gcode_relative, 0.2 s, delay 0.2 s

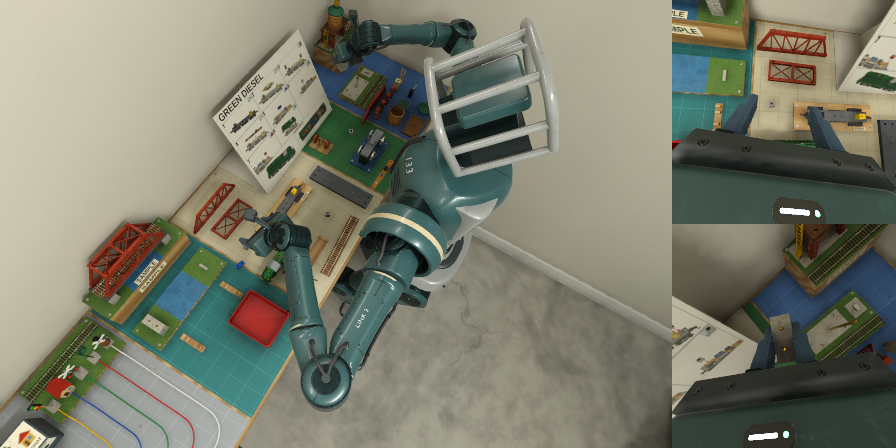R 512 -339 179, 50 -26 -83, -47 -88 -1, 23. L 388 309 149, 64 -8 -76, -14 -99 -1, 70. Base. Camera 87 585 1057, 13 -41 -90, -85 -51 11

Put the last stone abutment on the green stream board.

T1 G91 G1 X0.0 Y0.0 Z0.0 A0.0 B0.0 C0.0 S15.7
M100 (base) -3.5 27.4 -0.6
